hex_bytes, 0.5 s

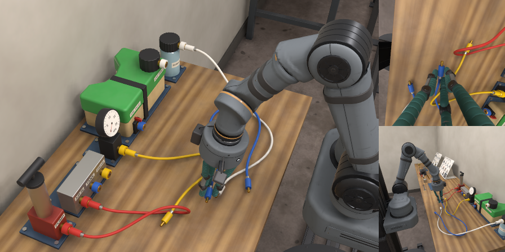R 57 931 708, -15 99 3, -80 -11 -59, 20. Base. Camera 989, 1 71 70, 100 -1 0

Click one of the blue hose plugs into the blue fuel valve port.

5887967A96916E1C4CE75800800800
